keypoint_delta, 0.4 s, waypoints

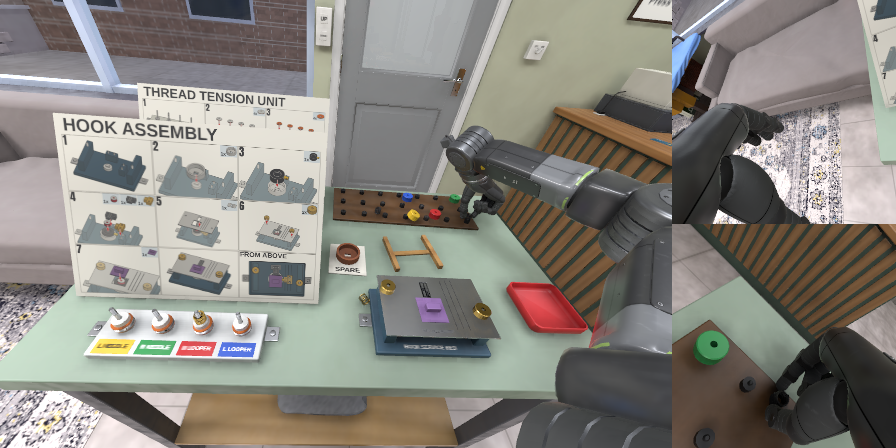R 397 393 543, 0 100 0, 98 0 20, 7, tips 15 32 125, 15 64 126, 6 43 74, -10 40 66, -21 39 59. L -490 103 36, 0 100 0, 48 0 -88, 96, tips 15 12 123, 21 -106 124, 4 -106 125, -13 -107 122, -28 -104 102. Base. Head -29 32. Camera 416, 5 64 76, 100 -8 0

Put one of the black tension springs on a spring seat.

R499492499504500501495500500t500501500i500497500m500500497r500500497l500500497 L500500500500500501500500501 B500500500 E500500
